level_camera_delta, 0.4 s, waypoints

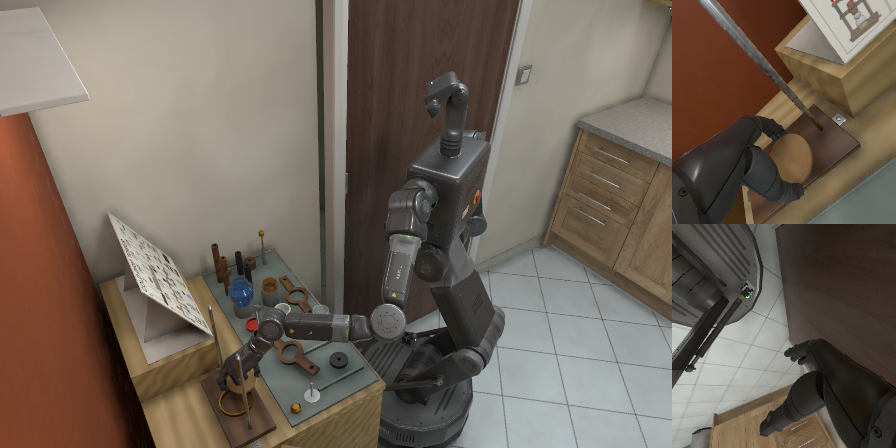R 362 1338 1554, 90 42 -8, -32 80 51, 96, tips 15 -12 123, 21 106 124, 4 106 125, -13 107 122, -28 104 102. L -265 1196 875, 0 100 0, 91 0 41, 75, tips 15 -3 124, 23 -94 126, 6 -93 126, -10 -43 56, -22 -42 51. Base. Camera 2055, 0 59 80, 100 0 0

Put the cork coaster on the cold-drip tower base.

R500500500 L487519464498484498485t500483500i499507501m500509500r500500499l501501501
